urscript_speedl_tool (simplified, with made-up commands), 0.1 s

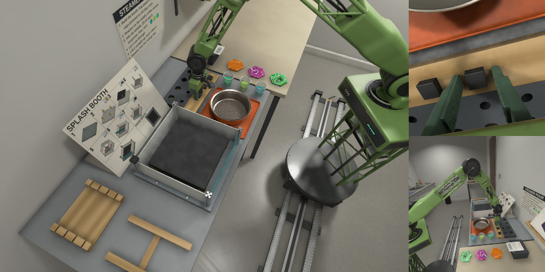R -15 910 822, 0 100 0, -43 0 -90, 45. Base. Camera 938, 1 84 54, 100 -2 0

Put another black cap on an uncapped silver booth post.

speedl(in_tool([0.000, 0.000, 0.000, 0.00, 0.00, 0.00]), a=5)
rq_move(242)
set_base([0.000, 0.000, 0.00])
